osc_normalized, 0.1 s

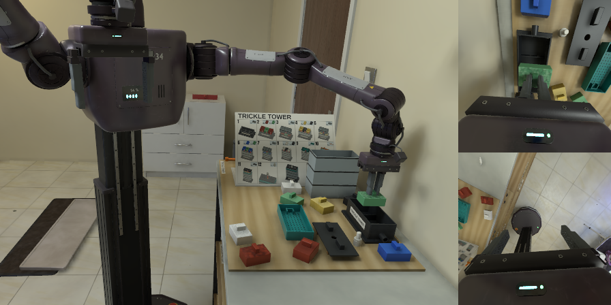R 409 -173 462, 0 0 -100, 0 -100 0, 110. L 527 570 137, 0 -1 -100, -55 -84 1, 11. Base. Camera 1012 -377 584, -75 58 -34, 60 80 5

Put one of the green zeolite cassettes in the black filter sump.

[0.000, 0.000, 0.000, 0.000, 0.000, 0.000, -1.00, 0.006, 0.006, -0.028, 0.000, 0.000, 0.000, 1.00, 0.000, 0.000, 0.000]
